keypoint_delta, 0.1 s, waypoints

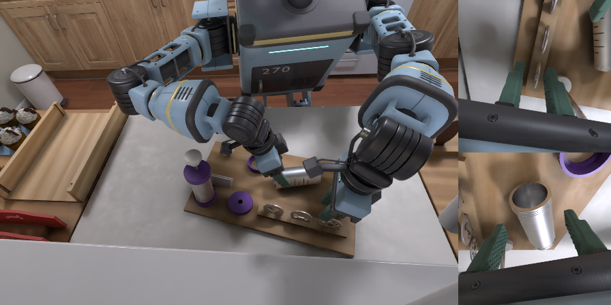R 79 549 389, 40 91 6, -11 -2 99, 72. L 151 502 254, -23 97 7, 32 1 95, 26. Base. Camera 628, -7 77 64, 100 9 0

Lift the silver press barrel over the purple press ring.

R500500500499500500500500500 L500500500501500500501500500 B500499500
